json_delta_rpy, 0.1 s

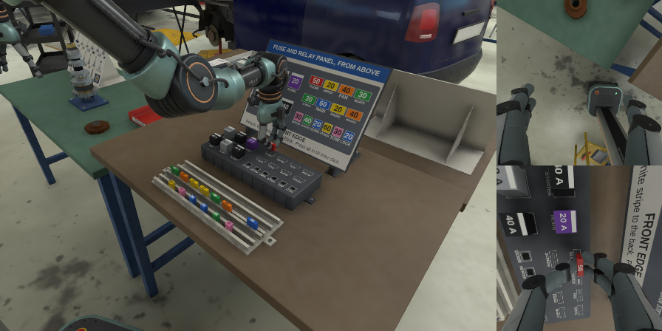R 553 -465 945, 10 -5 -99, 90 -43 11, 2, tips 0 -9 144, 12 10 146, -12 10 146. L 515 360 1083, 0 0 -100, 0 -100 0, 126, tips 0 75 145, 12 -74 147, -12 -74 147. Base. Camera -226 -625 1442, 78 23 -59, 29 -96 1

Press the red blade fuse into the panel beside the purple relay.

{"right": {"position": {"x": 0.2, "y": 0.2, "z": -2.5}, "grip": 0.00}}
